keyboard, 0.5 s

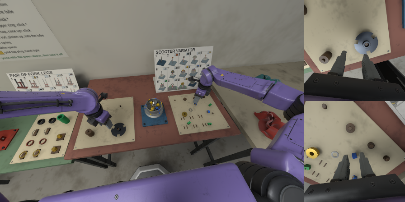R 300 554 435, 0 100 0, 54 0 84, 28. L -239 504 233, 0 100 2, 93 0 -37, 42. Base. Head -9 53. Camera 605, 0 79 61, 100 0 0

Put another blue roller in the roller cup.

R> f18 s1 q1
